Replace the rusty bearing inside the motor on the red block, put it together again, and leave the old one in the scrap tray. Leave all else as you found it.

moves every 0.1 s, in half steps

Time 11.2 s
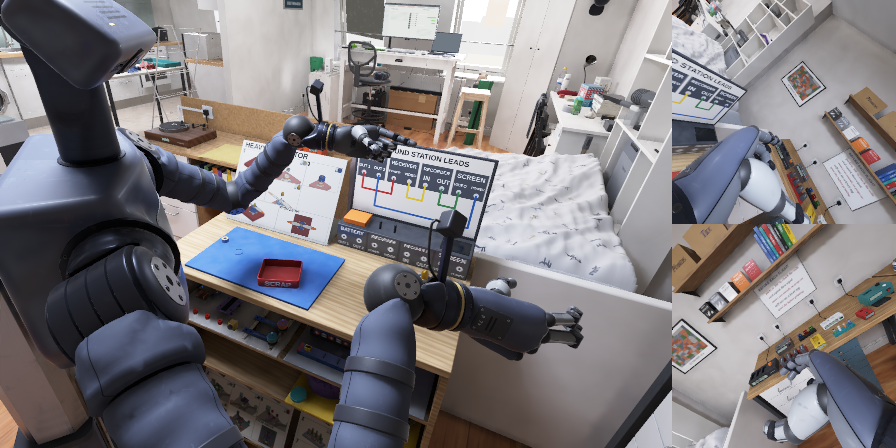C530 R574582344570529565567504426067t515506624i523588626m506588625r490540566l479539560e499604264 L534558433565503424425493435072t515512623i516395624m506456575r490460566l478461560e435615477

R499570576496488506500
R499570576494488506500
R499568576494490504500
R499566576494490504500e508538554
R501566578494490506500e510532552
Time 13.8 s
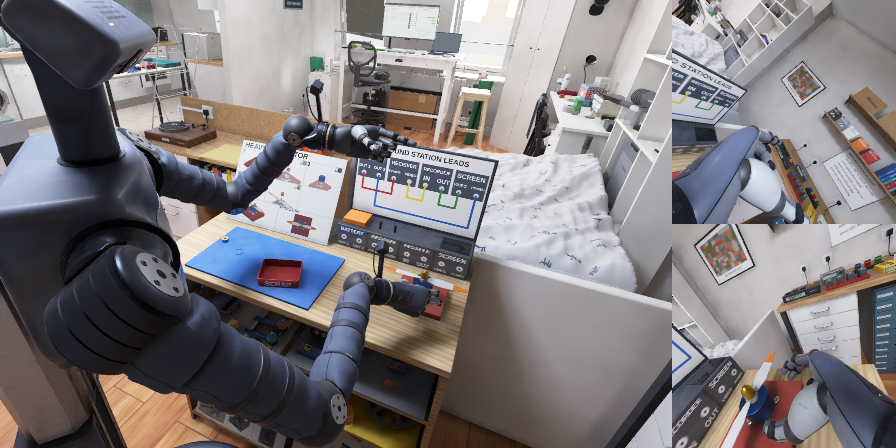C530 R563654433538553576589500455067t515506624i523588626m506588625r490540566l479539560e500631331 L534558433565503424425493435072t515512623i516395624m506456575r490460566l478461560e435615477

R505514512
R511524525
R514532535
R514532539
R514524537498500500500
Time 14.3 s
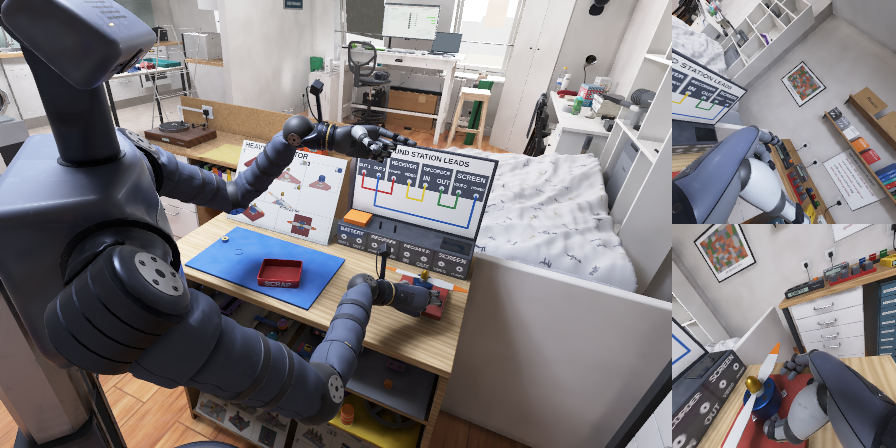C530 R566661440538553576589500455067t515506624i523588626m506588625r490540566l479539560e498630340 L534558433565503424425493435072t515512623i516395624m506456575r490460566l478461560e435615477

R515514531
R513508529
R513504525
R507502514
hold
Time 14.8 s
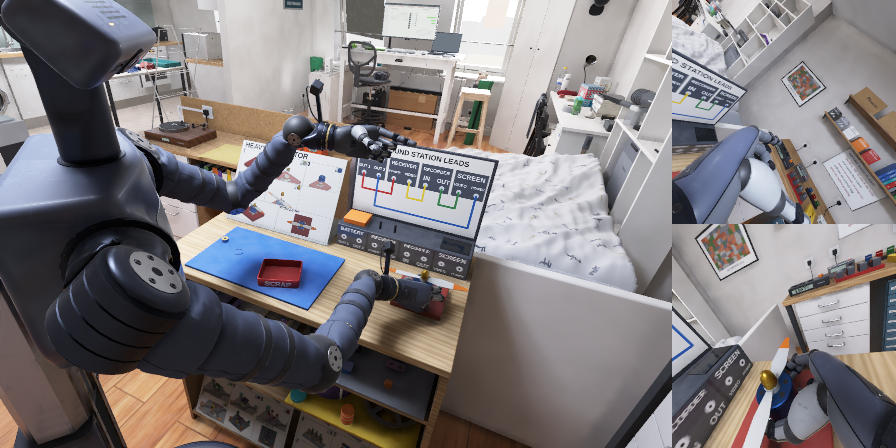C530 R570663447538553575589500455067t515506624i523588626m506588625r490540566l479539560e498626350 L534558433565503424425493435072t515512623i516395624m506456575r490460566l478461560e435615477

hold
hold
hold
hold
Rt500506500i500496500m500495500
hold
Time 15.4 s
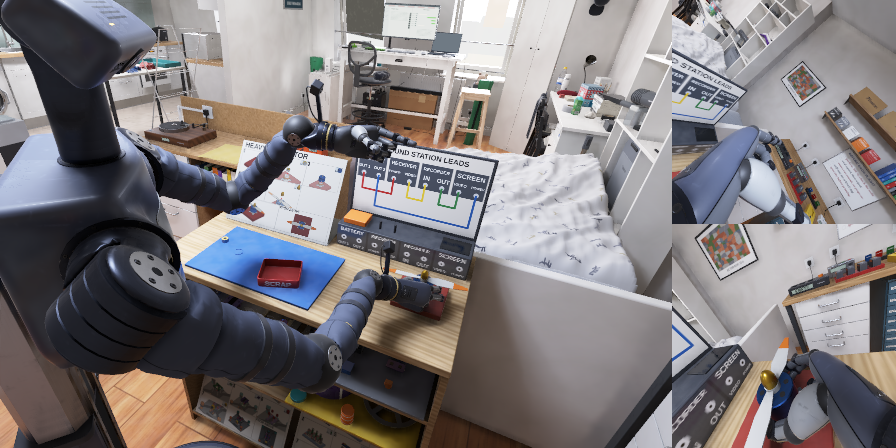C530 R570663447538553575589500455065t515507624i523587626m506587625r490540566l479539560e498626350 L534558433565502424425493435072t515512623i516395624m506456575r490460566l478461560e435615477

Rt500506500i500496500m500495500
Rt500505500i500496500m500495500
Rt500499500i500496500m500495500
Ri500495500m500495500
Ri500495500m501500500
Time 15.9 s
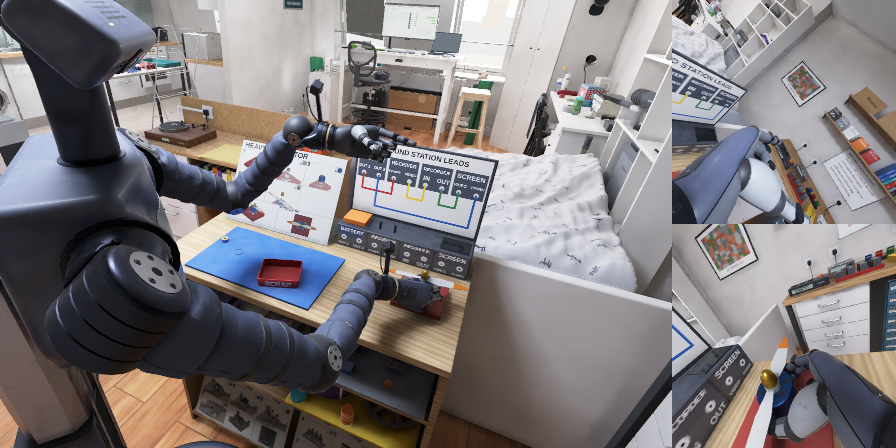C530 R570663447538553575589500455055t515510624i523580626m506580626r490540566l479539560e498626350 L534558433565503424425493435072t515512623i516395624m506456575r490460566l478461560e435615477

Ri500495500m500501500
Rt500502500i500499500m500499500
Rt500509499i500497499m500495499r500500499l500500499
Rt501517499i500494499m500491498r500500497l501500497
Rt501521498i499491499m500490498
Rt501519498i499491499r500500497l501501497
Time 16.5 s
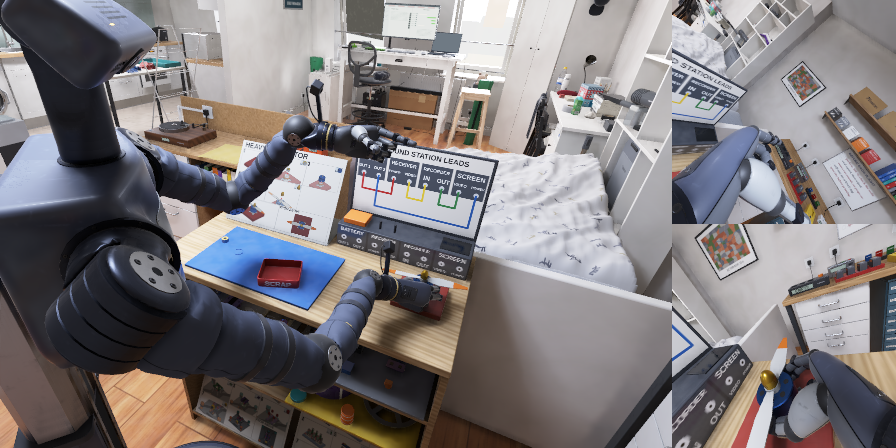C530 R570663447538553575589500455051t515512624i524578625m506578625r490540563l479539557e498626350 L534558433565503424425493435072t515512623i516395624m506456575r490460566l478461560e435615477

Rt501520497i499489498m500489497r500500497l501500497
hold
Rr500500497l500500498
hold
R500492500i499490499m499490498r500501497l500500498 L502512502502500502500t500492501i500508501
R500484502502500502500 L510532506506498504500t500488501i500511501
R500474502r500501498l500501498 L518556511510498506500t500488501i500512501
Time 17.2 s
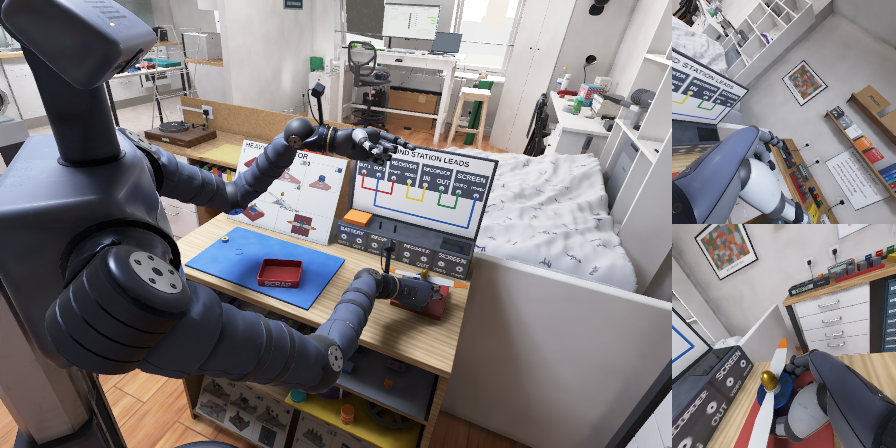C530 R570662448538553576589501455051t515512624i524577625m506578625r490540558l479539553e498626350 L535562434566505425425493434061t515505624i516402625m506456575r490460566l478461560e434616477

R500470500e512494491 L525576515512496511500t500488500i500513500
R500468500 L529590519513496513500t500487500i500514500
R500468498r500501499l500501499 L529594521515496513500t500487500i500513500
R502470490 L529596521515494513500t500488500i500513500
R505478476 L527594521515494513500t500489500i500505500e488508497
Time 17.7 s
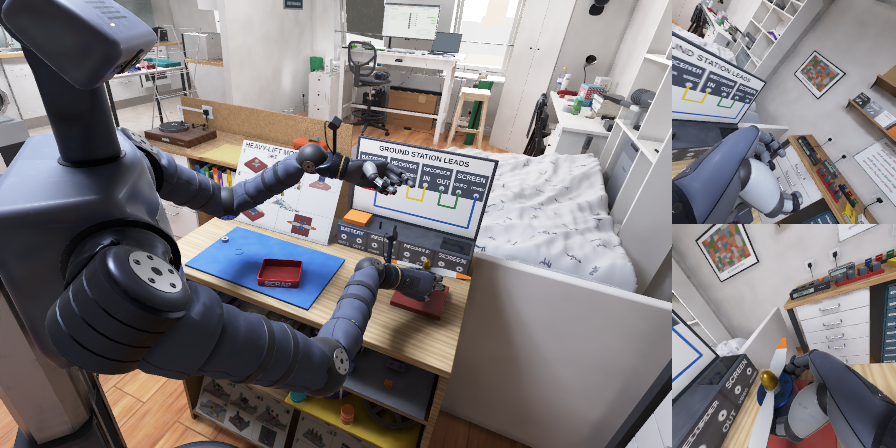C530 R570654447538553576589501455051t515512624i524577625m506578625r490542557l478541551e501625347 L543586440567522429428494430032t515487624i516422625m506456575r490460566l478461560e429620476

R508488454t502520497r499501499 L527594521515496513500t500497500i500505500
R513494431 L527594523515496513500t500498500
R516508415500500498500e512516416 L527594523515494513500t500502500i499500500
R518522409e508514412 L525594523515494513500t501485497i501514497m500500498r500500498l501500499
R516540415e499516424 L527594523515496515500t500497500i500501500m500501500r500500499
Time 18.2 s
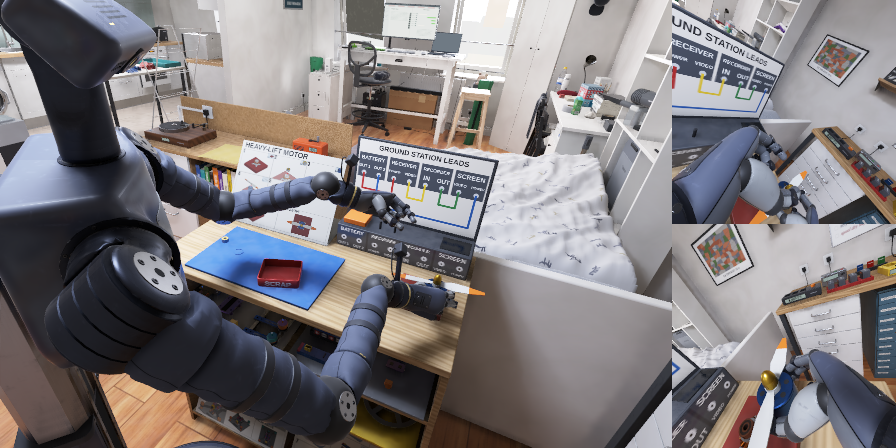C530 R574654428538553576589500455051t515512624i524577625m506578625r490542556l478541551e503629328 L551613446566540437432496427023t515480624i515428625m506456574r490460566l479461560e428622475

R513552427e491514440 L527594521515496513500t501484497i502516497m500500499r500500499
R510552444e488512455 L529594519516494511500t499505501i499494501m500500501r500500501
R508542460e491508472 L531596513514494511500l500500501
R505526476 L536594508512496511500
R503510488 L536590508512496511500
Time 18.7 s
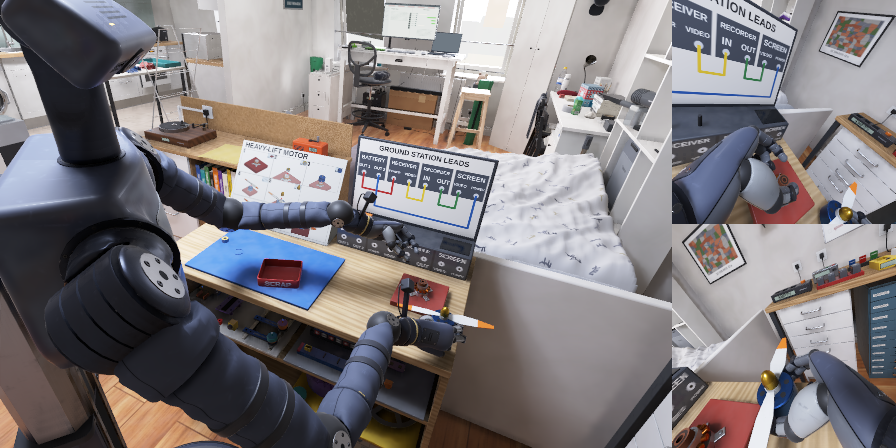C530 R576666414538553576589500455051t515512624i524577625m506578625r490542556l478541551e501631317 L559640451563555445435498424020t515478624i515428625m506456574r490460566l479461560e434625469

L530578505512496509500
L522558503508496506500
L512536503506498504500
hold
hold
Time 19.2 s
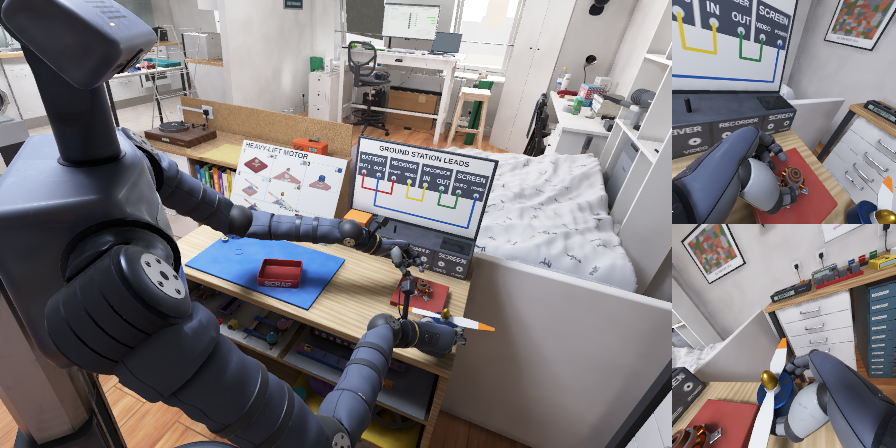C530 R576667413538553576589500455051t515512624i524577625m506578625r490542556l478541551e501632317 L565654452561562450437500423022t515479624i515428625m506456574r490460566l479461560e439626463

hold
L500500500
R500500500 L506506496e506496498
L515514489e517496489
L519520487498498500500e519500481
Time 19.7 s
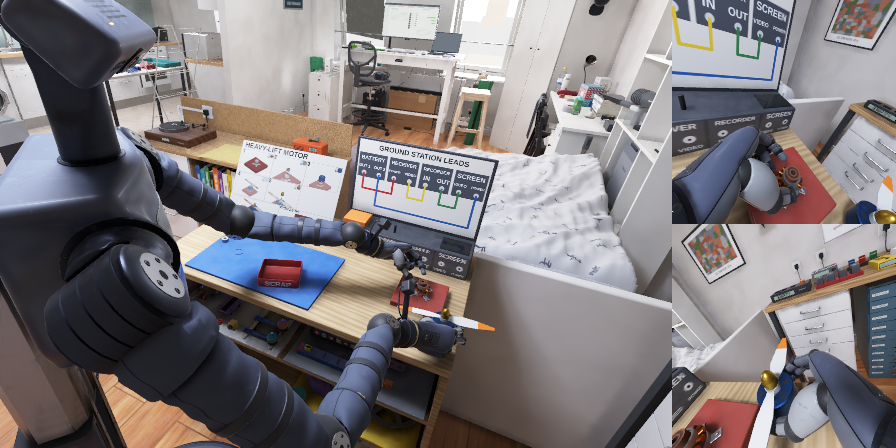C530 R576667414538553576589500455051t515512624i524577625m506578625r490542556l478541551e501631317 L567657451561562450437500423022t515479624i515428625m506456574r490460566l479461560e441625462

L515522489
L508518492500500500500
hold
hold
hold
L500500500
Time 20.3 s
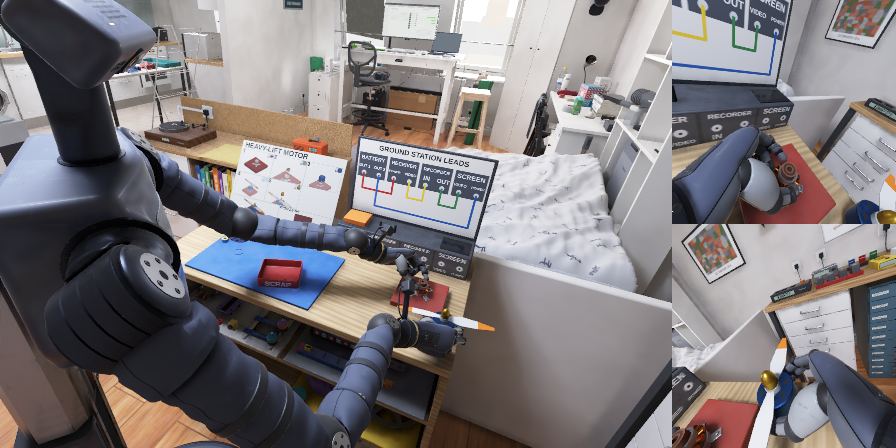C530 R576667414538553576589500455051t515512624i524577625m506578625r490542556l478541551e501632317 L568659449561561450437500422022t515479624i515428625m506456574r490460566l479461560e443626459

Lt501495500i500503500
hold
Lt500495500i499504500
Lt500496500i500503500
Lt500497500i500504500
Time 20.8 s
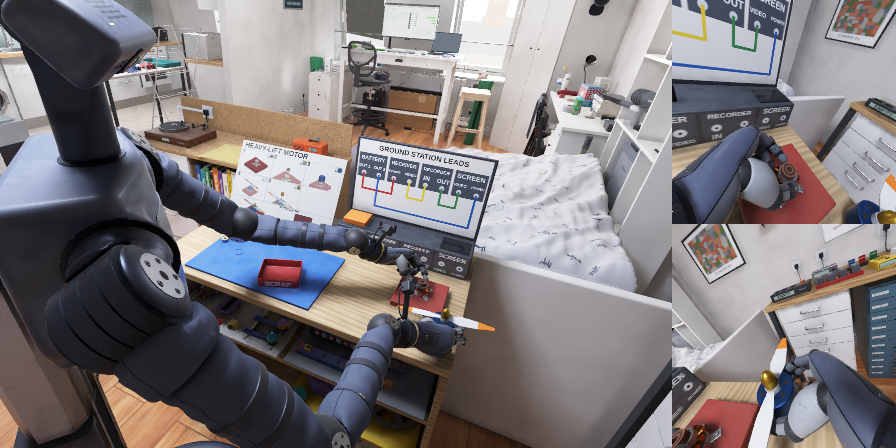C530 R576667414538553576589500455051t515512624i524577625m506578625r490542556l478541551e501632317 L569660449561561450437500422015t515473624i515431625m506457574r490460566l479461560e443626459

Lt500496500i500504500
Lt500501500i500504500
Lt500498500i500501500
Rt503520497m500490498r500501500 Lt500494499i501505499m500500498r500500498l500499498
Lm500500497r500500497l501500497
L496492500t500493498i500507498m500500497
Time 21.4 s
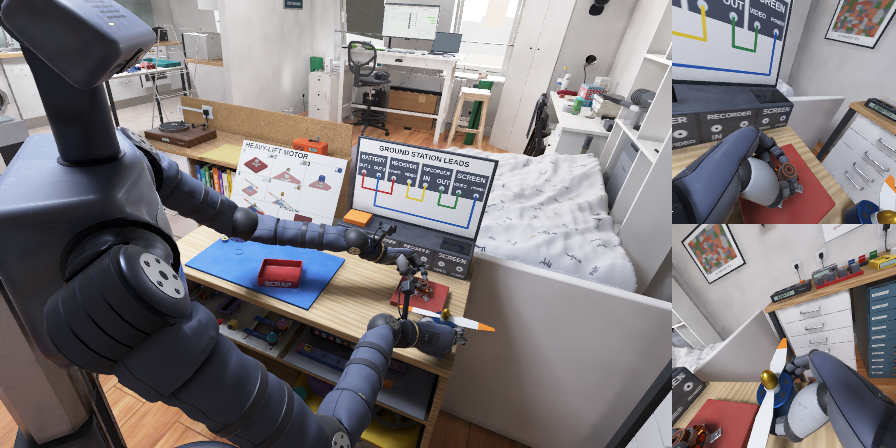C530 R576667413538553576589500455051t516512624i524578625m506578625r490543556l478541551e501631317 L568659449561561450437500422010t516470624i516435625m506456572r490460564l479461558e443626459

L492478502500498500500t500493498m500500497r500500497l501500497
L478470503500492502500t500496499i500504499m500500497r500500497
L456472504502486504500m500500497r500500497l500500498
L432478507502480506500m500500497r500499498l500499498
L413482510502474508500t500495499i501505499m500500497r500499498e434536503
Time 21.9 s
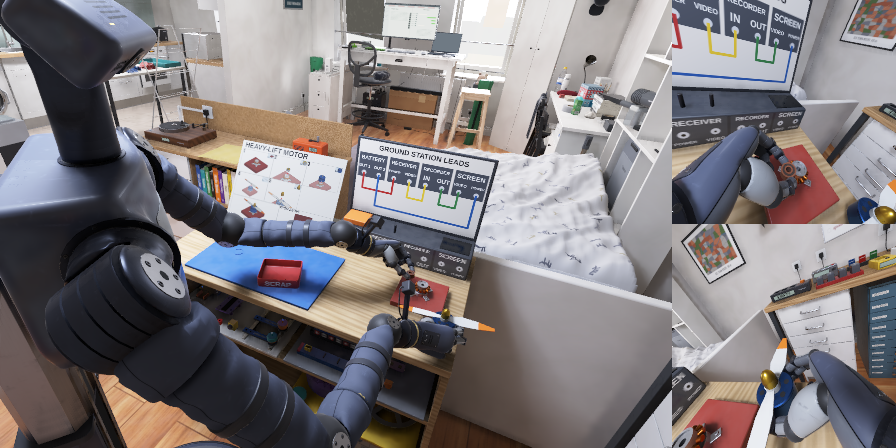C530 R576667414538553576589500455051t516512624i524578625m506578625r490543556l478541551e501632317 L557653451564564459448498415009t515470624i515435625m506456568r491460560l479460554e435631460

L403484512502470510500t501493498i501507498m500500497l500499498e432532501
L401486512502470510500t501492498i501508498r499499498e434528497
L403488512502470508500t501491498i501509498m500499498r499499498l500499498e438524493
L403490510502470510500t501490498i501510498m500499498r500499498e442522491
L401492512502470510500r500499498e446518492
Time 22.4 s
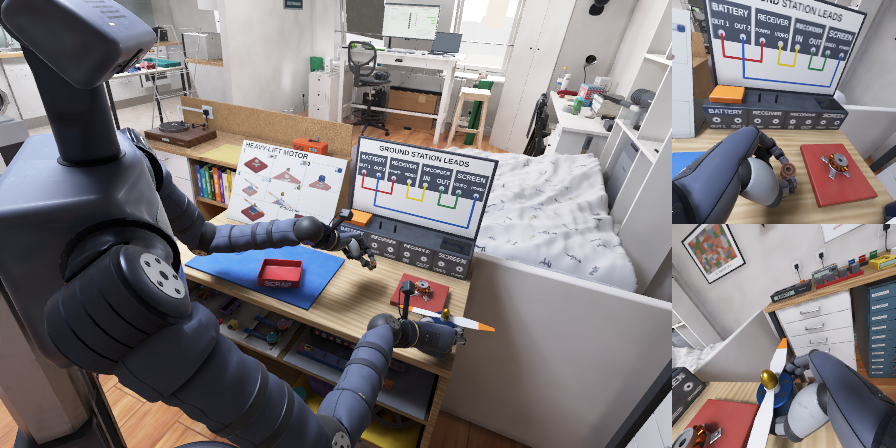C530 R576667414538553576589500455051t516512624i524578625m506578625r490543556l478541551e501632317 L530650456568571479474496403008t515469624i515435625m506455564r490458558l479459552e417638459

L403496510502470510500t501490497l500499499e448516490
Rt500520497 L403500512502470510500i502511497m500500499e450514488
L403502512502468510500e451512486
L403506510502468510500e451510486
L403508510502470510500
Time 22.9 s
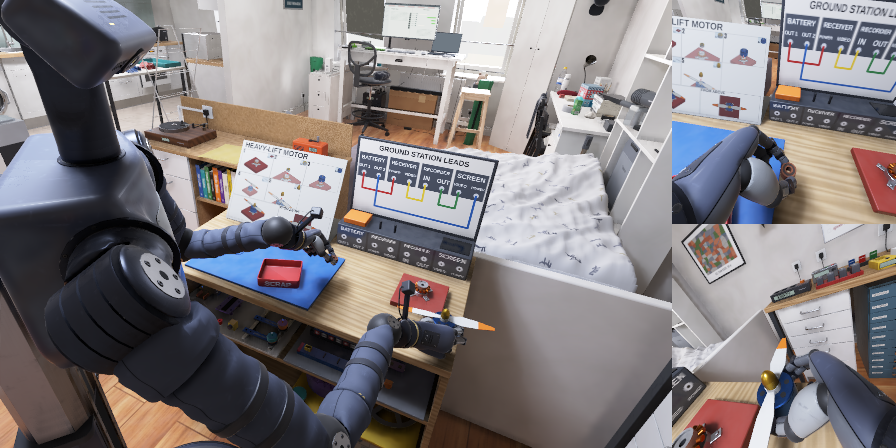C530 R576667414538553576589500455051t515512624i524578625m506578625r490543556l478541551e501631317 L503650460564577500504496400008t515469624i516436625m506455563r490458557l478458551e402642456

L403510512501470512500
L403510514501470512500
L407512512502470510500e452502488
L411514510502470510500e453502486
L428518509502476508500e455508466
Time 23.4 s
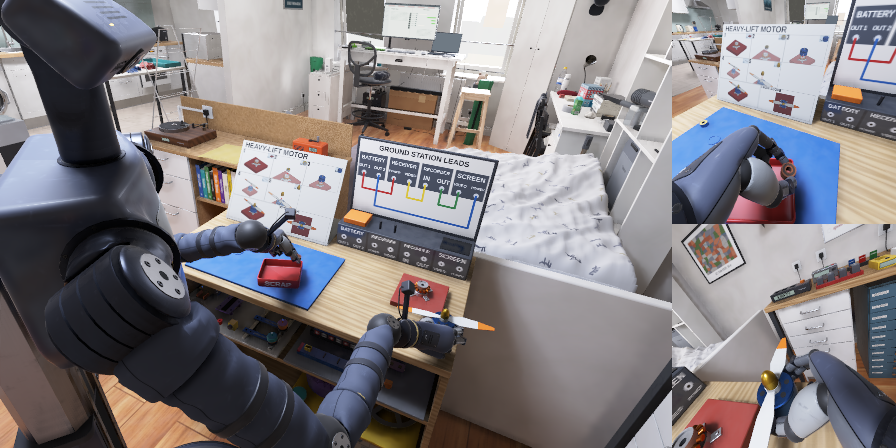C530 R576667414538553576589500455051t515512624i524578625m506578625r490543556l478541551e501632317 L477653464555582517531499405008t515469624i516436625m506455563r490458557l478458551e388643452

L456528504500486506500e464508460
L480526501500494504500
L494514502t501492498i501509497r500499499
Lt500495499i500505498
Lt500496499i500504499m500500502r500500501l500501501
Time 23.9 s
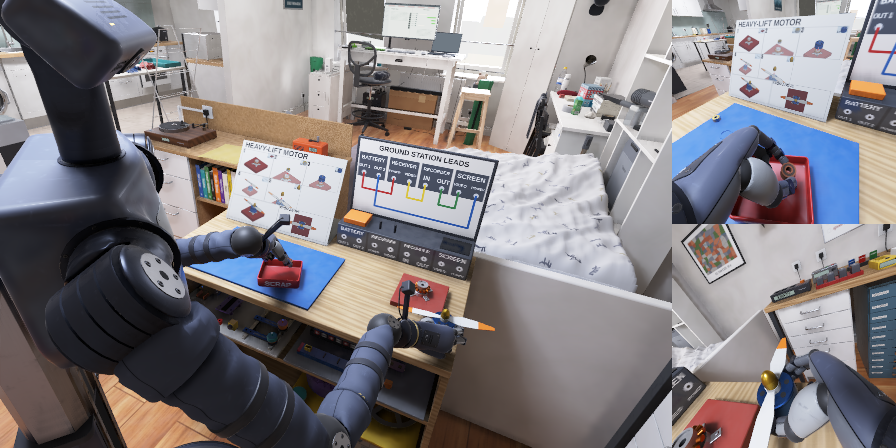C530 R576667414538553576589500455051t515512624i524578625m506578625r490543556l478541551e501632317 L473657465552583520535500406009t515469624i515435625m506455563r490457556l478458551e382644447

Lm500500503r500501502l500501502
L500506498
L502520498500498500500m500500502r500501502l501501502
Rt503520497i498489498 L502532500
L502534500
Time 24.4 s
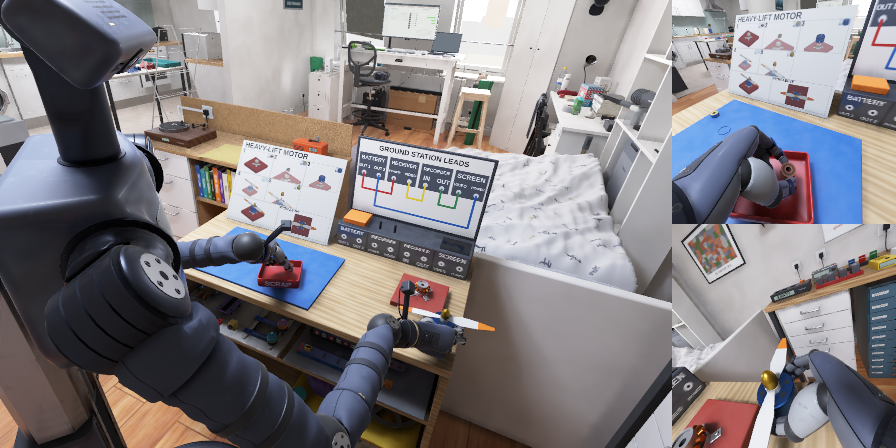C530 R576667414538553576589500455051t515512624i523578625m506578625r490543556l478541551e501632317 L473662465552583520536500407009t515469624i515435625m506456566r490459559l479460554e381644446

L500532500
L500528500
L500520498
L498510498
hold
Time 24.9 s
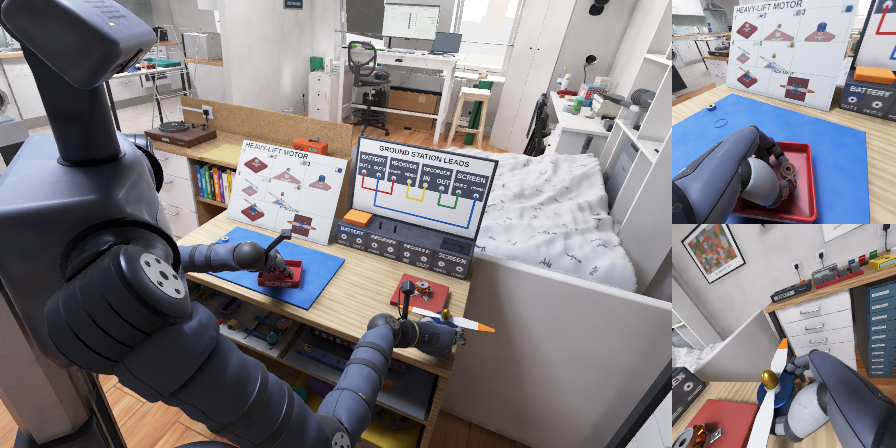C530 R576667414538553576589500455051t516512624i523577625m506578625r490543556l478541551e501632317 L473668464552583520536500407009t515469624i515435625m506456566r490459559l479460554e380644444

Rt500520497
hold
Lt500498500i500503500
Lt500499500i500500501
Lt500502500i500498500
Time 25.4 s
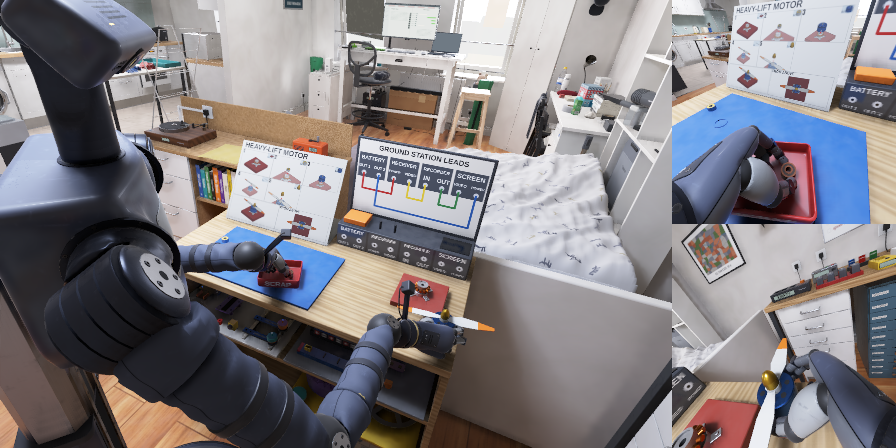C530 R576667413538553576589500455051t515512624i523577625m506578625r490543556l478541551e501632317 L473668464552583520536500407010t515470624i515434626m506456566r490459559l479460554e380644444

Lt500503500i500497500
Lt500504500i500496499
Lt500504500i500496500
Lt500504500
Li500499500
hold
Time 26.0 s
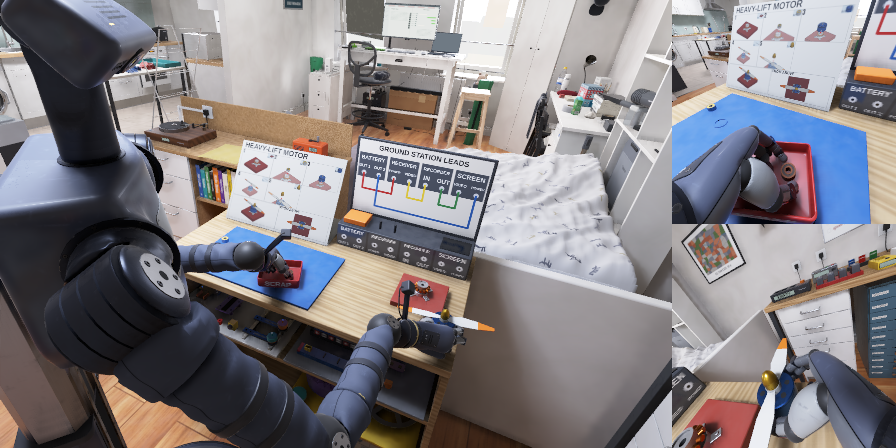C530 R576667414538553576589500455051t515512624i523577625m506578625r490543556l478541551e501632317 L473668464552583520536500407018t515475624i515429625m506456566r490459559l479460554e380644444

hold
L500488500e504498508
L500466500t499500500e509500512
L492450506t500501500m500501503r500500502l500500502
L477446515502500498500m500501505r500502503l500502503
